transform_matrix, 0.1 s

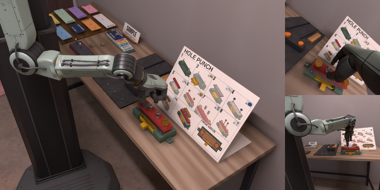R 238 398 95, 1 0 -100, -18 98 0, 17, tips 19 31 149, 20 81 150, 8 52 88, -13 48 80. Base. Camera 1073 6 921, -70 30 -65, 39 92 0
matrix: -0.984 -0.179 0.005 0.238 -0.179 0.984 -0.002 0.398 -0.005 -0.003 -1.000 0.095; gripper: 0.017; thumb: 0.019 0.031 0.149; index: 0.020 0.081 0.150; middle: 0.008 0.052 0.088; ring: -0.013 0.048 0.080
base: 0.000 0.000 0.000

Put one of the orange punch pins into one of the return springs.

matrix: -0.984 -0.181 0.004 0.204 -0.181 0.984 -0.004 0.396 -0.004 -0.005 -1.000 0.105; index: 0.021 0.081 0.150; middle: 0.008 0.052 0.089; ring: -0.013 0.048 0.079
